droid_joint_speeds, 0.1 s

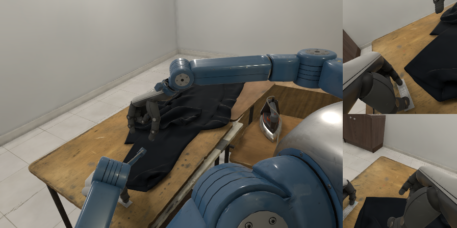R joints 88 -1 -89 81 77 -51 47, 654 374 252, -24 24 -94, 71 71 0, 46, tips 21 20 176, 21 113 178, 9 62 106, -14 57 94, -30 56 84. L joints -25 48 23 140 29 -85 68, 500 488 107, 17 -20 -97, -74 -68 1, 20, tips 21 -37 177, 22 -95 178, 9 -62 105, -14 -57 94, -30 -56 85. Torso joints 269. Camera -124 370 778, 85 -13 -51, -18 -98 -7

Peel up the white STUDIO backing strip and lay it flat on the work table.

[0.00, 0.00, 0.00, -0.01, 0.00, 0.00, -0.01, 0.66, 0.000, 0.000, 0.000, 0.000, 0.000, 0.000, 0.000, 0.000, 0.000, 0.000, 0.000, 0.000, 0.000, 0.000, 0.000, 0.02, 0.00, -0.02, -0.01, -0.01, 0.00, 0.01, 0.85, 0.000, 0.000, 0.000, 0.000, 0.000, 0.000, 0.000, 0.000, 0.000, 0.000, 0.000, 0.000, 0.000, 0.000, 0.000, 0.000]
